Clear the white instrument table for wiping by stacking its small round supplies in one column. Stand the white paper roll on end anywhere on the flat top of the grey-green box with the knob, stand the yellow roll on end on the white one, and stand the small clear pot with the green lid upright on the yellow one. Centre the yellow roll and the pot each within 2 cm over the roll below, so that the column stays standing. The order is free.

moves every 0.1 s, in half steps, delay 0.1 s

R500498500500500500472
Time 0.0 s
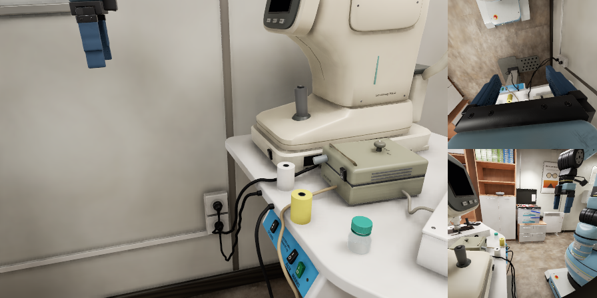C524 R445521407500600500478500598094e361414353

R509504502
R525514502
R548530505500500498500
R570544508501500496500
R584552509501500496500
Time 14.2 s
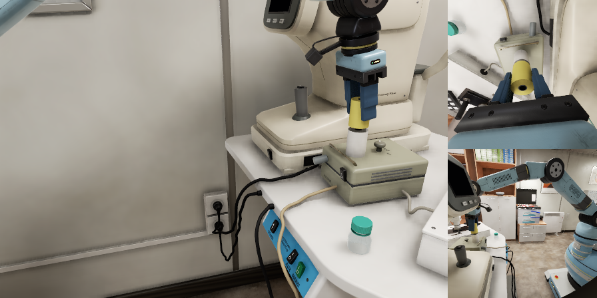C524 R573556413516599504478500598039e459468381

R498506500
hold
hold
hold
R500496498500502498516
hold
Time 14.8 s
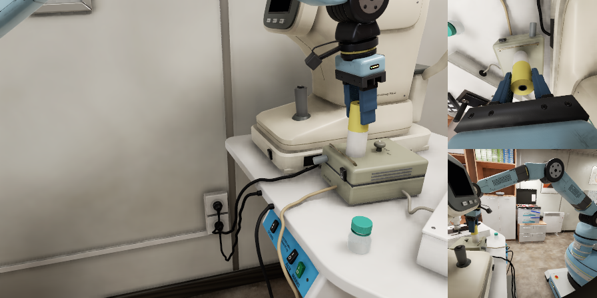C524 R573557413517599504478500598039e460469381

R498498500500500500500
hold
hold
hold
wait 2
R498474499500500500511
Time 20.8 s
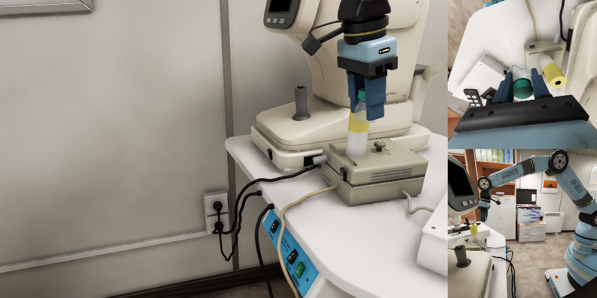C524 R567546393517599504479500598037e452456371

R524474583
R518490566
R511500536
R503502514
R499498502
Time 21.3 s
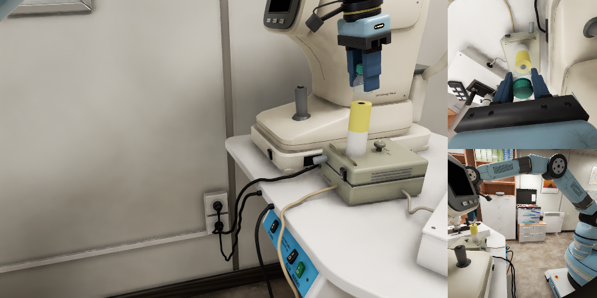C524 R572540412517599504479500598037e457464380

hold
hold
R498506500
R498514500
R500518500
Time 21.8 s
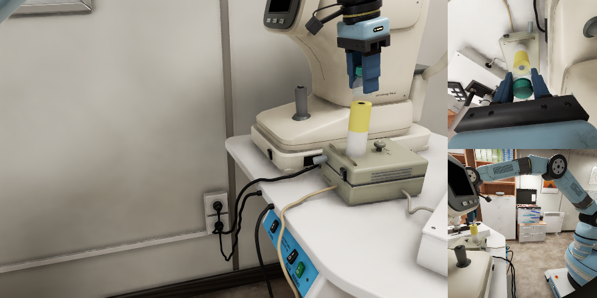C524 R572542413517599504479500598037e457465381

R500514500
R498510500
R498504500
R498500500
hold
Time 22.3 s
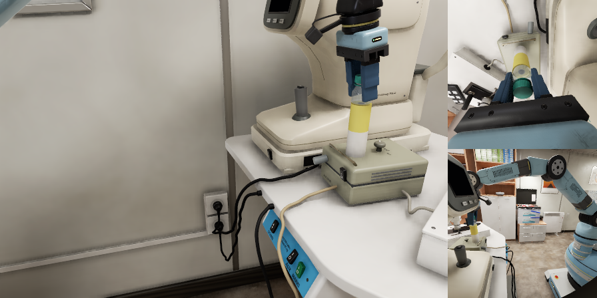C524 R572545413517599504478500598037e457465381

hold
R500498498500500500518
hold
hold
hold
R498496500
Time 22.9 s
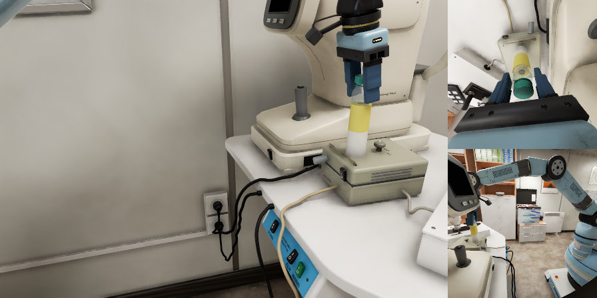C524 R572546413517599504478500598053e458466381

hold
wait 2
R496480499500500498511
R491462498
R478444495
R463436490
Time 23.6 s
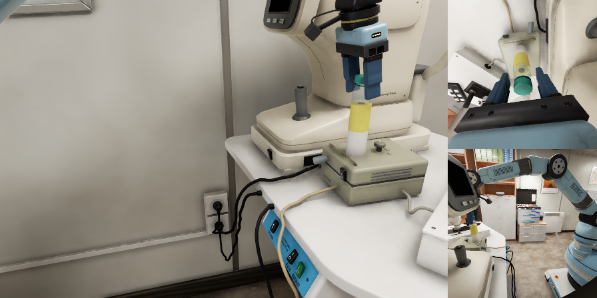C524 R572542413518598504478500598055e456464381

R440438483
R425448477
R424466475
R431478478
R448490482500500502500
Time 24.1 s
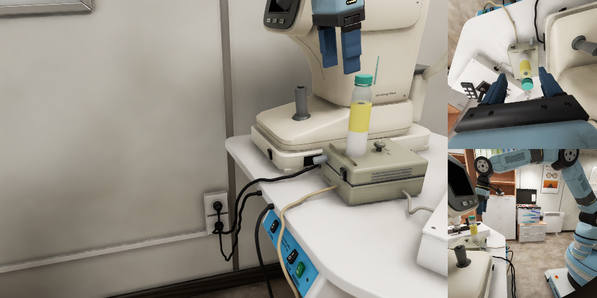C524 R557529408518598504478500598066e442447376

R462492487
R482498492
hold
hold
hold
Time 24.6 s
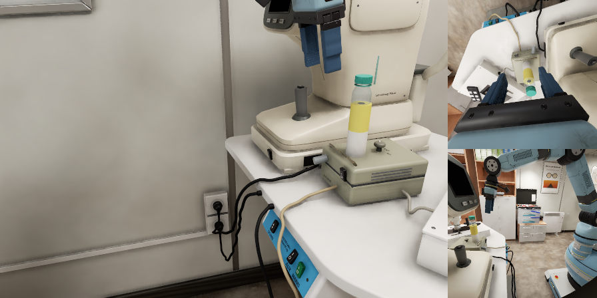C524 R549528405517598504478500598066e435441374

R498496500
hold
hold
hold
hold
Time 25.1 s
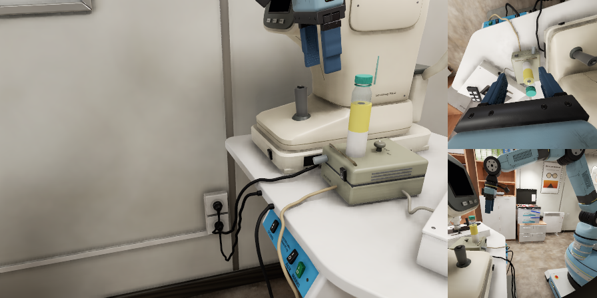C524 R548528405517598504478500598066e435441374

hold
hold
hold
hold
hold
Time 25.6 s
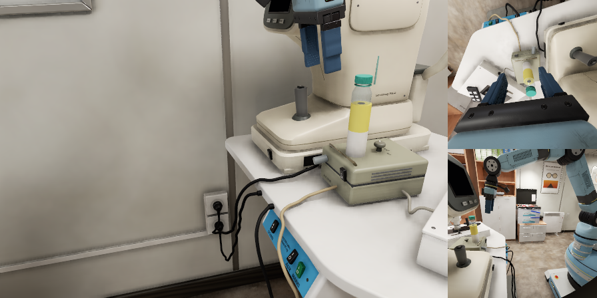C524 R548528405517598504478500598066e435441374

done
